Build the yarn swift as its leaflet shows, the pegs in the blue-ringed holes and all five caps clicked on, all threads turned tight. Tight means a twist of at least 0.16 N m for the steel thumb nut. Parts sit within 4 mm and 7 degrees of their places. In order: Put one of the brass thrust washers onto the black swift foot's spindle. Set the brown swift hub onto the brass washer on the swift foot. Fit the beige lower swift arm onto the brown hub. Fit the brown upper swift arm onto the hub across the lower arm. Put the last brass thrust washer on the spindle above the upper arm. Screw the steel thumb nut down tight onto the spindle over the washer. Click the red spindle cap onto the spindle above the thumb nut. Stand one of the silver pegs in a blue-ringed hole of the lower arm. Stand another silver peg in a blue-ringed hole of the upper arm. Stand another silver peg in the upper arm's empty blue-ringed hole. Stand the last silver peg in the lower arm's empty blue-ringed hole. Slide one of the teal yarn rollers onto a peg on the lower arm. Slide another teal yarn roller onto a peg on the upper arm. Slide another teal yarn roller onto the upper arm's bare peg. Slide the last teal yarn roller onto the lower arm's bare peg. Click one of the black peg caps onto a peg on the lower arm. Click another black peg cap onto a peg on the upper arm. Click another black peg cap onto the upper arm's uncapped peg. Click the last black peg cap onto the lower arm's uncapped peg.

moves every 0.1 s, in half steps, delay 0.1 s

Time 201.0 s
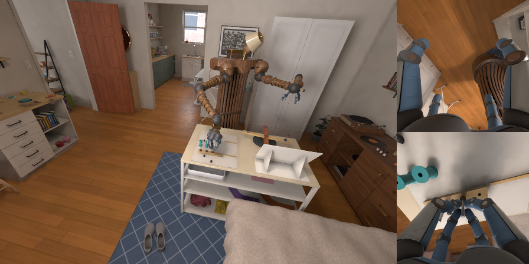C532 R548727547500600500530500405011t500485679i515500679m500516679r485500680e515624633 L815679757500600500505500400196t500610679i610500679m500390679r390500679e761621665

Rt500505500i494500499m500494499r507500499
Rt500505500i496500499m500496499r502500499
Rt500503498i494500497m500494497r506500497
Rt500507495i488499492m500487492r513500492
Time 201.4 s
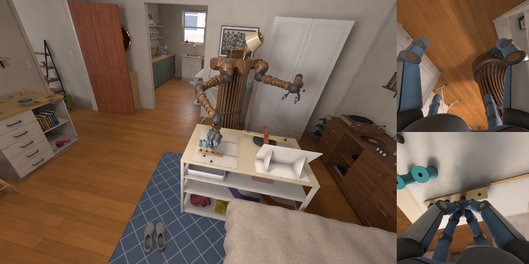C532 R548727547500600500530500405005t500488680i512501680m500513680r488500680e515624633 L815679757500600500505500400196t500610679i610500679m500390679r390500679e761621665

Rt500511492i482499488m500481488r519500488
Rr519500488
Rt500511493i483500489
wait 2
R501484496i483500490
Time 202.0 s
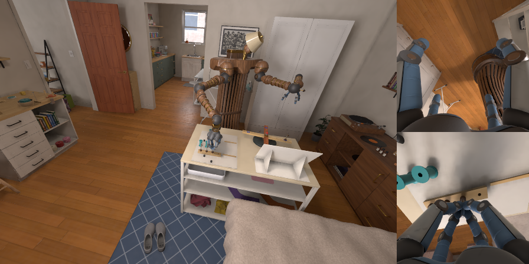C532 R548727547500600500530500405003t500489678i511500678m500511679r489500679e515624633 L815679757500600500505500400196t500610679i610500679m500390679r390500679e761621665

R504466499
R521454510
R542454523e457440537
R566458536e463438534 Le528482517
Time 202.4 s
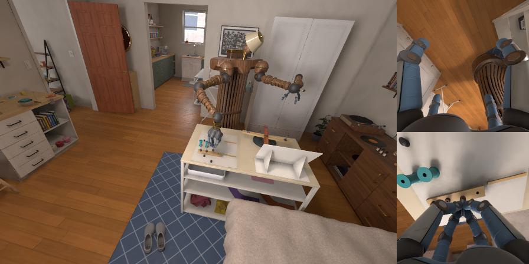C532 R551719549500600500530500405003t500489678i511500678m500511679r489500679e513618634 L815679757500600500505500400196t500610679i610500679m500390679r390500679e761621665

R585470549e466444534
R593480554e473454527
R593482554e477458525 Le528490520
R593484554e481458521
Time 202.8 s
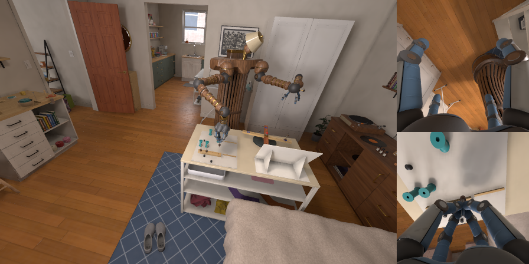C532 R569712560499600499530500405002t500489678i511500678m500511679r489500679e513612634 L815679757500600500505500400196t500610679i610500679m500390679r390500679e761621665

R593488554e487460515
R593490554e493462510
R592492556
R593492557
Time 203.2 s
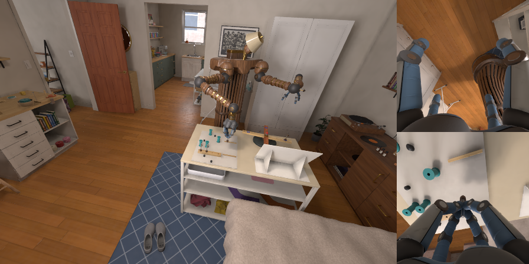C532 R589709573499600499530499405002t500489678i511500678m500511679r489500679e517608631 L815679757500600500505500400196t500610679i610500679m500390679r390500679e761622665

R593490554e503472500
R593492554e513472493
R593492554e514474492
R593492554e520472489
